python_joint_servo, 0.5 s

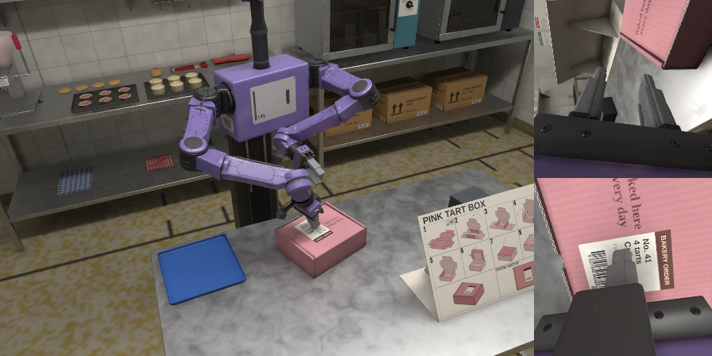R joints 80 39 86 86 -60 -77 -31, 542 -113 942, -3 34 -94, 99 10 0, 0. L joints 93 4 58 126 -98 -146 -77, 404 5 1011, 92 9 -38, -38 -4 -93, 40. Torso joints 839. Base. Camera 1444 -768 1838, -74 40 -54, 51 86 -7
right.servo_j([1.388, 0.689, 1.497, 1.509, -1.040, -1.351, -0.541])
right.gripper.move(0.000)
left.servo_j([1.618, 0.068, 1.006, 2.202, -1.711, -2.548, -1.350])
left.gripper.move(0.040)
torso.move(0.839)
base.move(0.000, 0.000, 0.000)

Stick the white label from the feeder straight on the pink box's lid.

right.servo_j([1.386, 0.738, 1.470, 1.601, -1.077, -1.310, -0.513])
left.servo_j([1.615, 0.069, 1.006, 2.198, -1.708, -2.550, -1.349])
torso.move(0.840)
